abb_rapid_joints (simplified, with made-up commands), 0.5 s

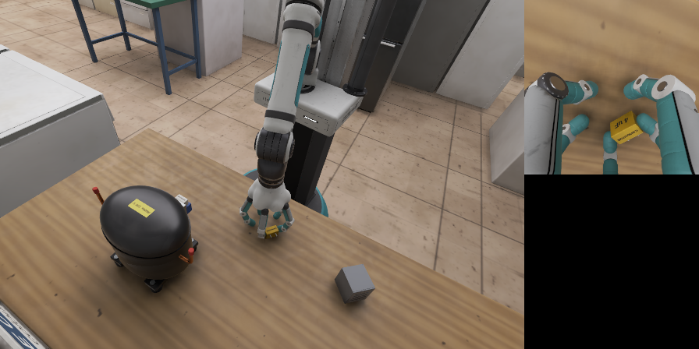R joints -23 30 111 5 35 -39, 528 218 18, 5 8 -100, 53 84 9, 61, tips 0 -38 146, 34 -11 145, 25 30 146, -24 30 146, -35 -12 145. Torso joints 608. Base. Camera 925 414 635, -61 -35 -71, -58 81 9
MoveAbsJ [-23.4,30.4,110.8,5.4,34.6,-38.9], v10, fine, tool0;
g_MoveTo 61.3;
Set_thumb [0.0,-38.2,145.7];
Set_index [34.3,-11.3,145.1];
Set_middle [24.6,30.4,145.7];
Set_ring [-24.3,30.1,146.0];
Set_little [-35.1,-11.5,145.3];
Set_torso [608.4];
Set_base [0.0,0.0,0.0];

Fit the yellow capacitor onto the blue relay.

MoveAbsJ [-23.3,25.9,110.6,4.9,39.2,-38.3], v100, fine, tool0;
g_MoveTo 62.2;
Set_thumb [0.0,-39.4,146.7];
Set_index [36.9,-12.5,146.6];
Set_middle [21.8,31.6,146.6];
Set_ring [-21.7,32.3,146.2];
Set_little [-37.6,-12.3,146.8];
Set_base [-0.1,0.0,0.0];
